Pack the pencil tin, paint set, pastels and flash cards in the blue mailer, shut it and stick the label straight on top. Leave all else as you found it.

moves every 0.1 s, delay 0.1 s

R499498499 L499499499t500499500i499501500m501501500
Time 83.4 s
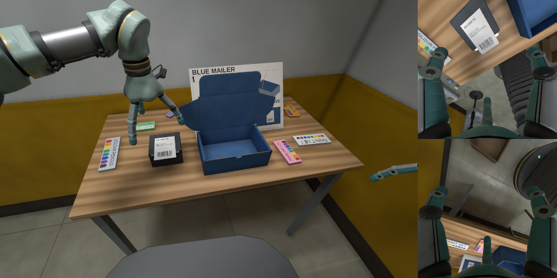C542 R627603303500600500401500488142t500418647i571541647m429541647e646543235 L461581351500600500599500512142t500582647i571459647m429459647e411530302

L494501499500499500500
L487503499500498500500
L474508500500496500500t500497501i497502501m503502501
L460513501500494500500t500491503i488506504m512506504
L448517502500492500500t500497501i498501501m502501501
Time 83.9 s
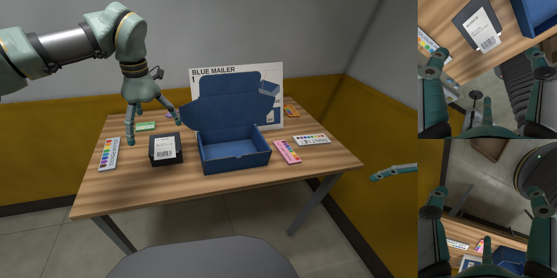C542 R627603303500600500401500488142t500418647i571541647m429541647e646543235 L458582352500600500599500514142t500580647i569460647m431460647e409530302

L442519502500491500500t500490502i487507503m513507503
L440519502500490500500t500501498i502499498m498499498
L440520502500490500500t500500498i502499497m498499497
L446518502500491500500t500502499i503498499m497499499
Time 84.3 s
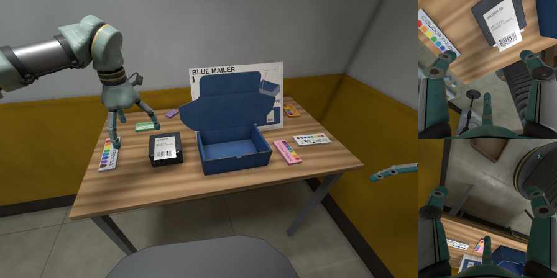C542 R627603303500600500401500488142t500418647i571541647m429541647e646543235 L442588353500600500597500522123t500572649i559466650m441466650e399534297

L456514501501493500500t500490502i489507502m511507502
L470509500501495500500t500499499i501500499m499499499
Lt500494500i494504501m506503501
Lt500505498i506496497m494496497
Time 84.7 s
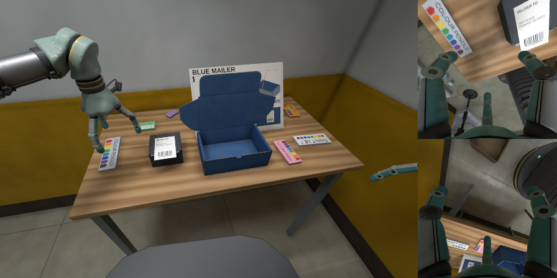C542 R627603303500600500401500488142t500418647i571541647m429541647e646543235 L428593353500600500595500531118t500568648i557467649m443467649e392538293

Li504497498
Lm495497498
hold
hold
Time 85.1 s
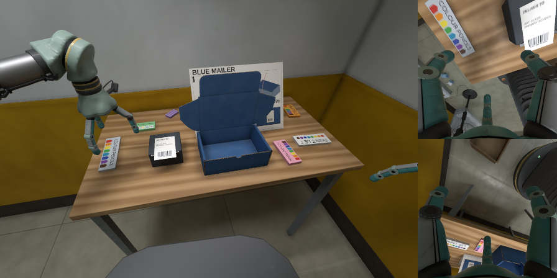C542 R627603303500600500401500488142t500418647i571541647m429541647e646543235 L426594354500600500595500532130t500573647i563463647m437464646e391538292

L499499499
B501499500
B507496498
B517491496
B529484493
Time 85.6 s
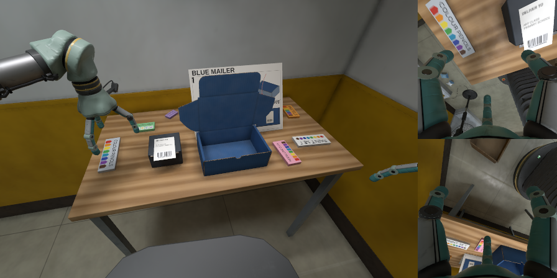C541 R627602304500600500401500488142t500418647i571541647m429541647e646543236 L426593354500600501595500532130t500573646i563463646m437463646e391538293

B539478491
R502502503 B547474489
B552472488
B553471487
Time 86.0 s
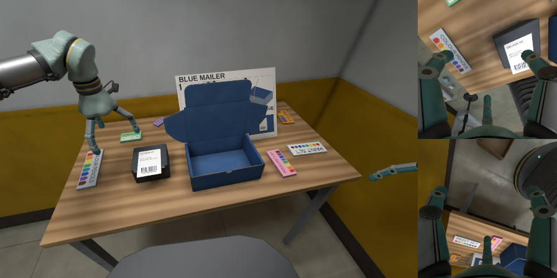C542 R627603304500600500401500488142t500418647i571541647m429541647e645543234 L426594354500600500595500532130t500573646i563463646m437463646e390538289

L499497497500500500500 B551471488
B547474489
B540478490
B531483492
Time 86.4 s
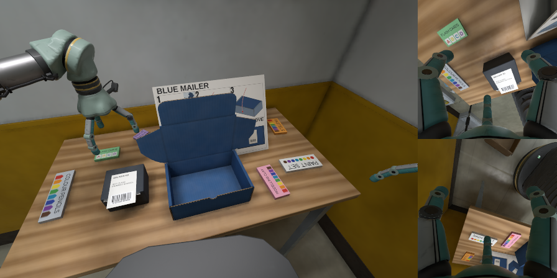C542 R627603302500600500401500488142t500418647i571541647m429541647e645543232 L426593353500600500595500532130t500573646i563463646m437463646e389538288

B520489495
hold
hold
hold
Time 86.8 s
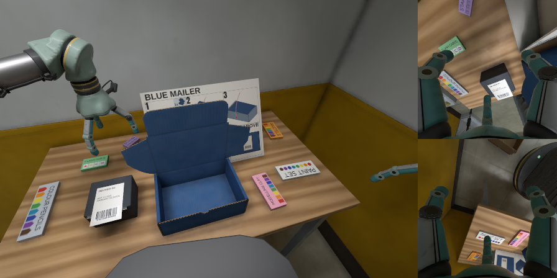C542 R626603302500600499401500488142t500418647i571541647m429541647e645542233 L426594352500600500595500532130t500573646i563463646m437463646e390538290

hold
hold
hold
hold
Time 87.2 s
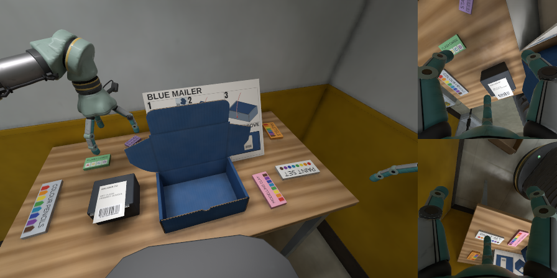C542 R627603303500600500401500488142t500418647i571541647m429541647e646543235 L426593354500600500595500532130t500573646i563463646m437463646e391538292

hold
hold
hold
hold
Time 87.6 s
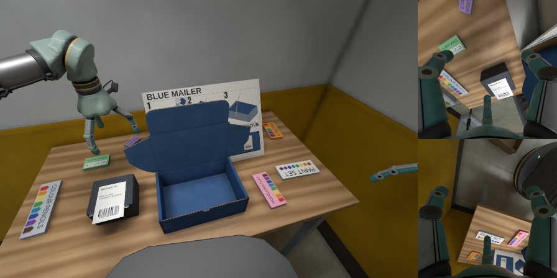C542 R627603303500600500401500488142t500418647i571541647m429541647e646543235 L426593354500600500595500532130t500573646i563463646m437463646e391538292

hold
hold
L499499498
hold
R498500500500498500500
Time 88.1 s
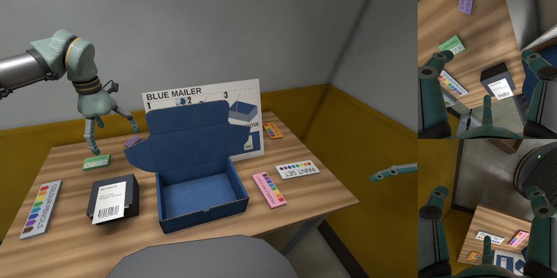C542 R627603303500600500401500488142t500418647i571541647m429541647e646543235 L426593354500600500595500532130t500573646i563463646m437463646e391538292

R495504505500494502500 L499499499
R490511512500487504500e502516517
R483517520501480506500e502524526
R476522528501472507500e502531534
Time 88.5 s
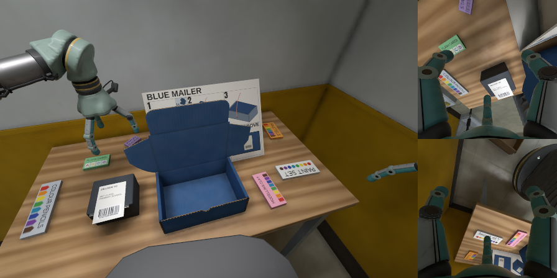C542 R626604304498600500401498483142t500418647i571541647m429541647e646544237 L426593354500600500595500532130t500573646i563463646m437463646e391538292

R469524536502464507500e499532545
R461524543503457507500
R455522549504451506500e489530563 Le502501501
R450517552504448504500e485525569
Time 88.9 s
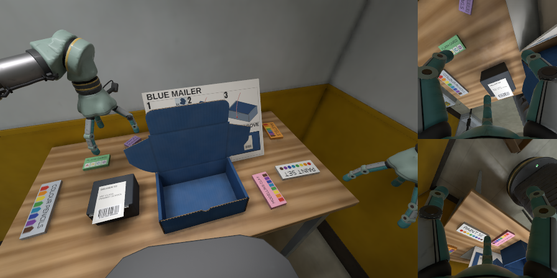C542 R618612315491600499413491451142t500418647i571541647m429541647e646553248 L426593354500600500595500532130t500573646i563463646m437463646e391538292

R448511554505445502500e479514573
R448504553506445499500e474505572
R451498551506446497500e471495569
R456492546506450494500e469490563
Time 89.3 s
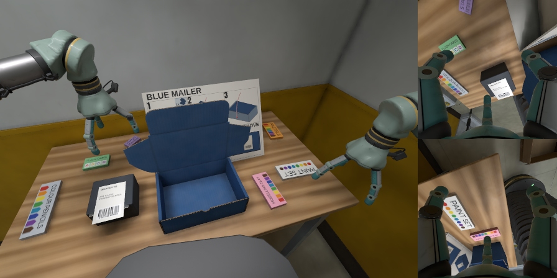C542 R600617333488599497461492408142t500418647i571541647m429541647e638559274 L426594354500600500595500532130t500573646i563463646m437463646e391538292

R462488540506455493500e469484554 Le502501502
R469486533505462493500e471483545
R476487526504471494500e477484533
R484490518503480495500
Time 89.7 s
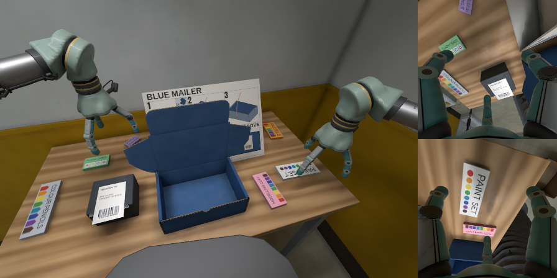C542 R590615344495600498503498400142t500418647i571541647m429541647e632556286 L426593353500600500595500532130t500573646i563463646m437463646e391538292

hold
R496496504501494498500
hold
hold
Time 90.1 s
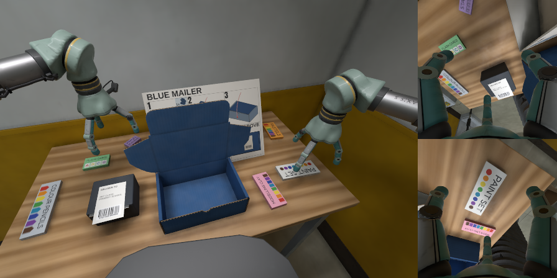C542 R586613349500600500520500402142t500418647i571541647m429541647e628553292 L426594353500600500595500532130t500573646i563463646m437463646e391538292

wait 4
R499498498
R499497497
hold
hold
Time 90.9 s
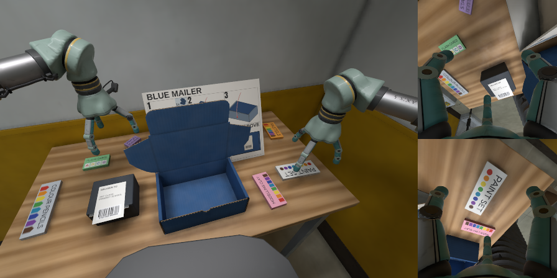C542 R586612349500600500521500402142t500418647i571541647m429541647e628553292 L426594353500600500595500532130t500573646i563463646m437463646e391538292

hold
R499499499t500501500i499500500m501500500 L491501493t500499500i499501500m501500500
R499501499t500503501i496498502m504498502 L482505487t500497500i497502500m503502500
R499503499t500503500i498498500m503499500 L466510476t500494501i495503501m505503501
R499504499t500502501i497498501m503498501 L454514468t500497500i497502500m503502500
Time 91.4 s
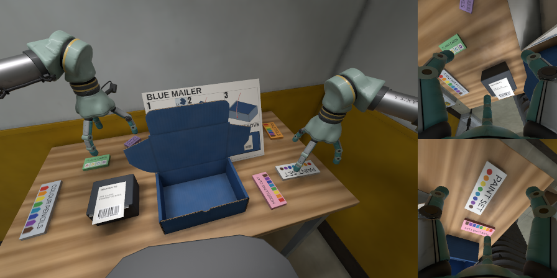C542 R586612349500600500521500402142t500419647i570540647m430540647e628553292 L424594352500600500595500532128t500572646i562464646m438464646e389538290

R499505499t500505501i493496502m507496502 L446516462t500499501i497502501m503502501
R499506499t500503499i498499499m502498499 L442518460t500496501i493504501m507504501
R499506499 L442518459t500497500i498501500m503502500
R500506499t500502499i500500498m500500498 L441518459t500497499i498501499m502501499
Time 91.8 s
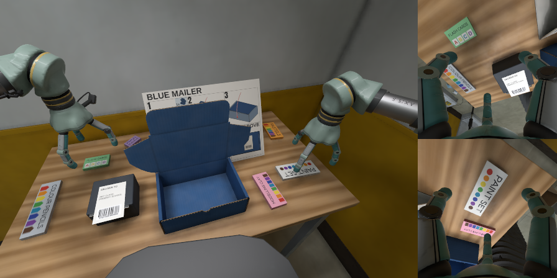C542 R586614349500600500521500402133t500424648i564537649m437537649e628553292 L410599342500600500595500532117t500568647i557467647m443467647e378541279

R500506499t500503500i498499499m502499499 L442518459t500498499i499500499m501500499
R500506499t500504500i497498500m503498500 L441519459t500497500i497502500m503502500
R500506499t500504500i496498500m504498500 L442519459t500496500
R500506499500501500500t500503500i496498500m504498500 L443521460t500496500i497502500m503502500
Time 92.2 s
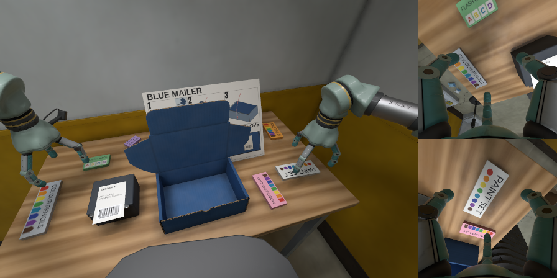C542 R586617349500600500521500402128t500428647i562536647m438536647e628555292 L392605330500600500595500532110t500564647i554469647m446469647e367546263

R500506499t500503500i496498500m504498500 L448528463t500496500
R500507499i496498500m504498500 L455535468t500501500
R500507499t500503500i496498500m504498500 L468538476t500497500i494504500m506504500
R500507499t500506500i496498500m504498500 L480535485t500501500i499501500m501501500
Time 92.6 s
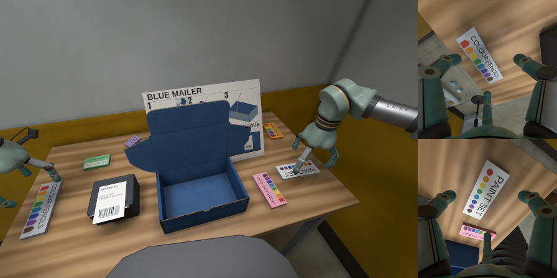C542 R586619349500600500520500402119t500432647i558534647m442533647e628556293 L375613319500600500595499532103t500560647i551470647m449470647e361550249

R501507499t500503500i496498500m504498500 L490524492t500495500i494503500m506503500
R501506499t500503500i496498500m504498500 Lt500499500i502498500m498498500
R501505499t500502500i496498500m503498500
R501504499t500503500
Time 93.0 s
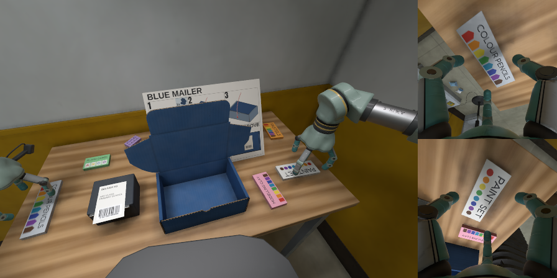C542 R586621349500600500520500402109t500436647i553531647m447531647e628557293 L370623315500600500595500532095t500557647i547473647m453473647e360554246

Rt500503500i499499500 Lt500501500m498499500
Rt500501500i498498500m502498500 Li501500500
Rt500504500i493495500m508495500
R500499499t500501500i498499500m502499500
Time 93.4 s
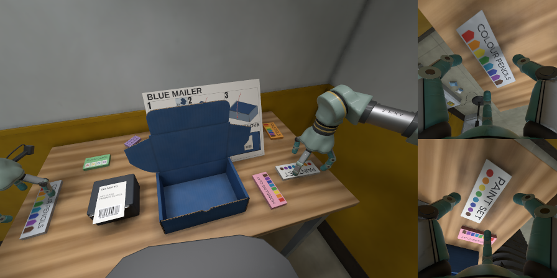C542 R586623349500600500520500402103t500439647i551529647m449529647e628557293 L370623315500600500595500532101t500559647i550471647m450471647e360554246

Rt500501500i502501500m498501500
hold
hold
Rm499501500
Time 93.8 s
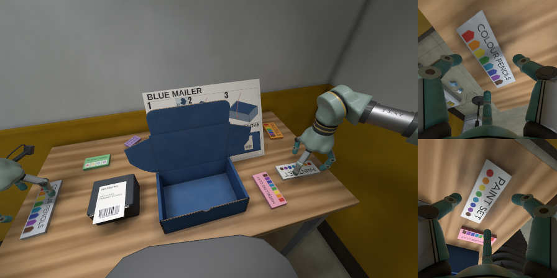C542 R586623349500600500520500402100t500441647i550529647m450528647e628557293 L370623315500600500595500532101t500559647i551471647m449471647e360554246

L501498499
R501499499 L501497499
hold
hold
hold
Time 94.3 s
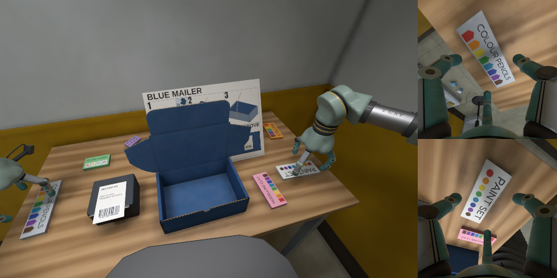C542 R586623349500600500520500402101t500441647i551529647m449529647e628557293 L370623315500600500595500532101t500559647i551471647m449471647e360554246

hold
R500509500 L500509498
R500519500t500502500i499500500m501500500 L500519499t500499500
R500529500t500505500i494497500m505497500 L500530499t500495500i495503500m505503500
R500532501t500504500i497499500m502498500 L501533500t500496500i497501500m502502500
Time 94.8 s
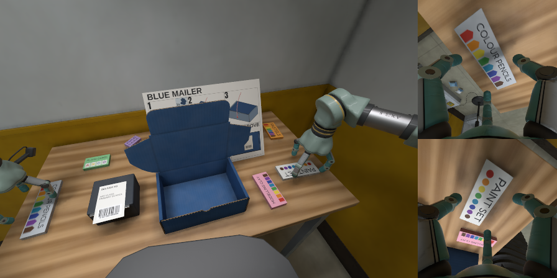C542 R586626349500600500520500402100t500442647i550529647m450529647e628558293 L370626315500600500595500532100t500558647i551471647m450471647e360555246

R500526500i497498500m503498500 L501527499i497502500m503502500
R501517500t500506500i493496500m507496500 L501517499t500494500i493504500m507504500
R501508499t500499500i499499500m502499500 Lt500502500i498501500m502501500
Rt500499500i502501500m498501500 L500502499t500498500i495503500m506503500
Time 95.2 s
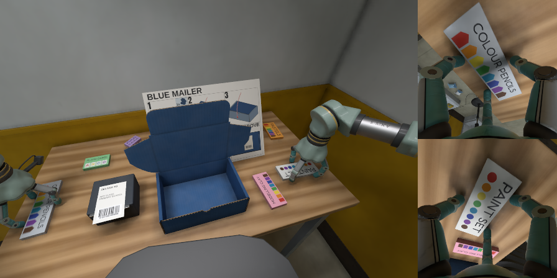C542 R586634350500600500520499402087t500448647i544526647m455526647e627562293 L370634315500600500595500532087t500552647i545474647m455474647e360558247

Lt500502500i503498500m497498500
Rt500503500i496498500m504498500 Lt500497500i497502500m503502500
Rt500512500i490494500m510494500 Lt500490500i496502500m504503500
Rm510494500 Lt500488500i496502500m504502500
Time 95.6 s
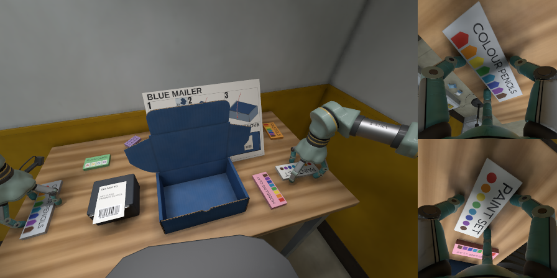C542 R586635350500600500520500402088t500447647i544526647m455526647e627563293 L370635315500600500595500532085t500552647i543475647m457475647e360558247

R500499499t500502500i498499500m502499500 Lt500500499i496503500m504502500
Rt500504499i496496499m504496499 Li496503500m500501500
Rt500508498i492493498m508494498 Lm499501500
Ri491493498m509493498 Lt500495500i499501500m502502500
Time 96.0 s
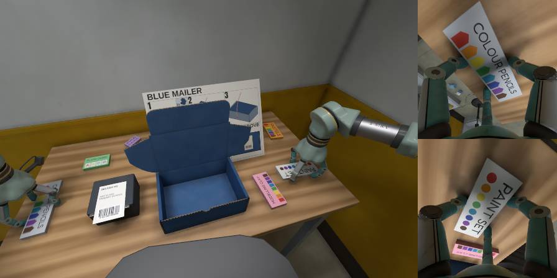C542 R586635350500600500520500402078t500451647i539524647m461524647e627563293 L370635315500600500595500532080t500551646i540476647m459476647e360558247

Rt500512498i490492498m509492498 Lt500490500i496503499m507505499
Rt500513499i493493499 Lt500487499i492506498m512507498
Rt500512499i496492499m505492499 Li491507498m511508498
Rm504492499 Lt500488498i491508498m509509498
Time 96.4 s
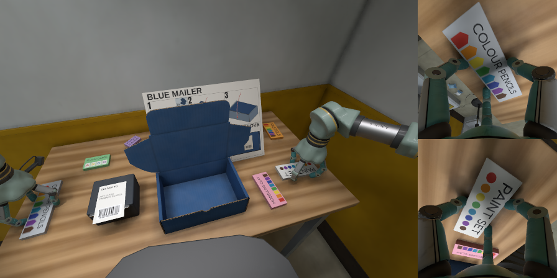C542 R586635350500600500520500402072t500451646i534522646m465522646e627563293 L370635315500600500595500532074t500548647i537476646m464476646e360558247

Li494508499m504508499
R500496499i497491499m503491499 L501496499m504509499
R500486499 L501486499
R500473499 L501473499i496509499
R501455499 L500454499
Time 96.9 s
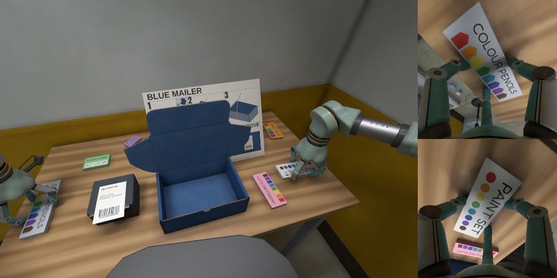C542 R586633350500600500520500402072t500451647i535522646m465522646e627562293 L370633315500600500595500532072t500548646i535477646m465477646e360558247

R501442499i498491499m502491499 L500442499t500488499m504509499
R501442499 L500441499
R500451498 L501450499i497509499m503510499
R500468498500499500500 L501467499
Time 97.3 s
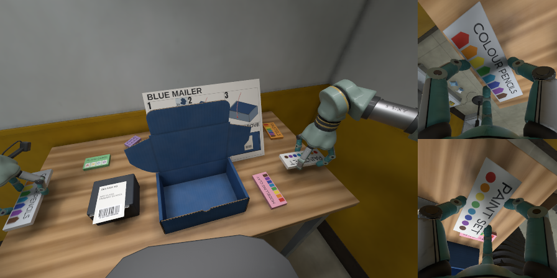C542 R586617350500600500520500402072t500450647i535521646m465521646e628556293 L370617315500600500595500532072t500549647i535478646m465478646e360553245

hold
Li498509499m502509499
hold
hold
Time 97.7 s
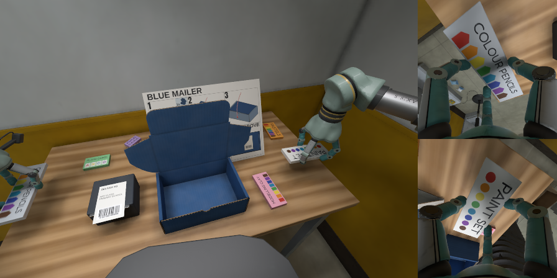C542 R586612350500600500521500402072t500450647i535521646m465521646e628553292 L370611315500600500595500532072t500549647i535478646m464479646e360551245

hold
L512498497500495500500
L526498496500491500500
L546497494500484500500
L562496492500480500500e504498514
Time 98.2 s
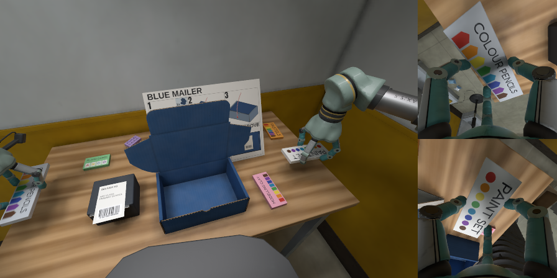C542 R586612350500600500521500402072t500450647i535521646m465521646e628553292 L376611315500600500592500539072t500549647i535478646m464479646e360551246

L573495491500476500500e506496520
L577496489500474500500
L579496489500473500500
L579496489500473499500
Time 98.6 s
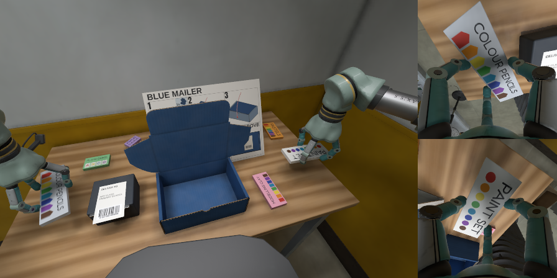C542 R586612350500600500521500402072t500450647i535521646m465521646e628553292 L395611312499600500581500559072t500549647i535478646m464479646e361550250

L579496489500473499500
L579496490500473499500
L579496491500473499500
L579496493500473499500
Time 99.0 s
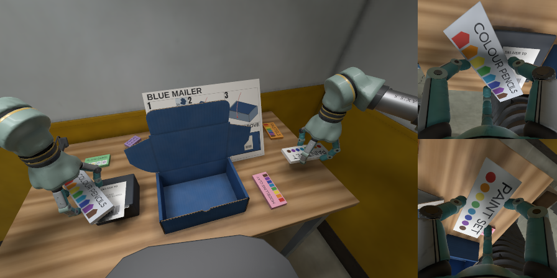C542 R586612350500600500521500402072t500450647i535521646m465521646e628553292 L420610310499600500561500579072t500549647i535478646m464479646e366551262

L579496495500473499500
R500498499 L579496498500473499500
L579495502500472499500
L579495505500472499500
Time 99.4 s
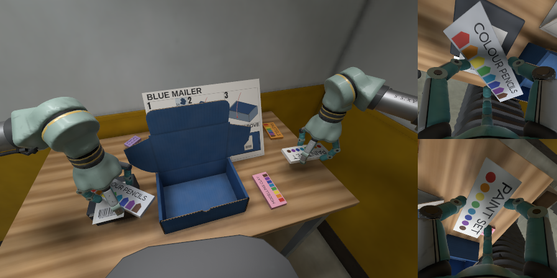C542 R586612349500600500521500402072t500450647i535521646m465521646e628553292 L444609309500600500537500593072t500550647i535478646m464479646e377552280

L578495509500472500500
L578495512500473500500
L577495515500473500500
L576495518500474499500
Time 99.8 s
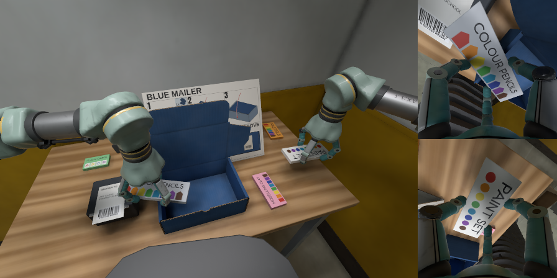C542 R586612349500600500521500402072t500450647i535521646m465521646e628553292 L468608312499600500508500600072t500550647i535478646m464479646e397554299

L573501518500474499500
L566510517500476499500
L550529512501482499500
L533547508501488500500
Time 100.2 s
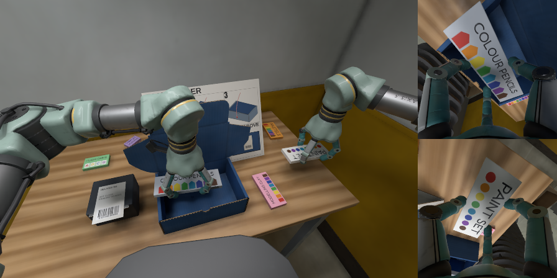C542 R586612349500600500521500402072t500450647i535521646m465521646e627553292 L490609318500600499481501598072t500550647i535478646m464479646e419557310

L516560503
L507561501
L502551499
L500536499
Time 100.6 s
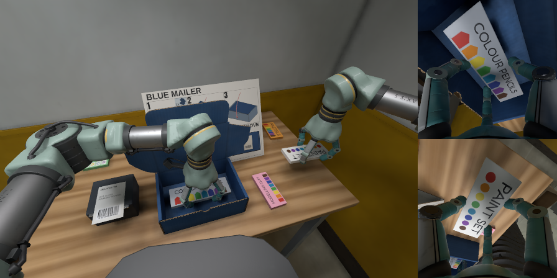C542 R586612349500600500521500402072t500450647i535521646m465521646e627553292 L497626319499600499473500596072t500550647i535478646m464479646e427568311

L500520499
L499509499t500490499i498505499m502505499
L499503499t500497500i500502500m501502500
Lt500501500i501500500m499500500
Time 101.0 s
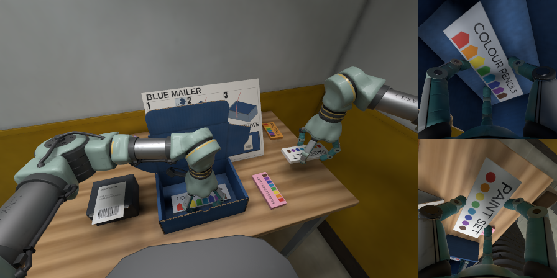C542 R586612349500600500521500402072t500450647i535521646m465521646e627553292 L497634320500600500473500596072t500550647i535478646m464478646e427574310

Lt500502500i502499500m498499500
Lt500503500i503499500m496499500
Lt500504500i504498500m495498500
Lt500508500i511495500m488494500
Lt500504500m490495500
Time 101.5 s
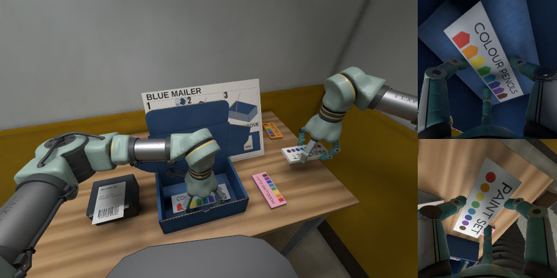C542 R586612349500600500521500402072t500450647i535521646m465521646e627553292 L497634320500600500474500596081t500555647i539476646m460476647e427575310

Lt500499500
hold
Lm499500500
hold
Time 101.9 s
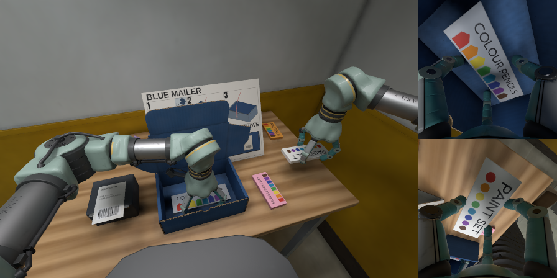C542 R586612349500600500521500402072t500450647i535521646m465521646e627553292 L497634320500600500473500596095t500556647i547472646m452472647e427575310

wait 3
L498499498
hold
hold
L499499499
hold
hold
R488498495 L499487499
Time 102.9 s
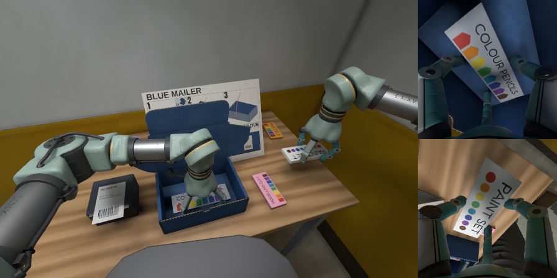C542 R586612349500600500521500402072t500450647i535521646m465521646e627553292 L496634319500600500473500596094t500555647i547472646m452472647e427575310

R475497490 L499472499
R456496483 L499452499
R442494477500499500500 L497438498
R432494473 L488436493
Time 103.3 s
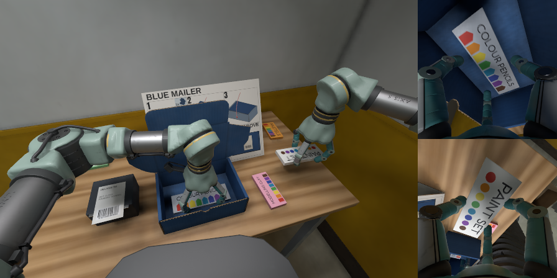C542 R578611346500600500521500402072t500450647i535521646m465521646e626553294 L496625320500600500473500596094t500555647i547472646m452472647e427570311

R428494471500498500500e471498530 L476442486
R426494470 L459461477
R426494471t500513498i499491499m501491499 L445478470
R425493471500499501500 L434492467
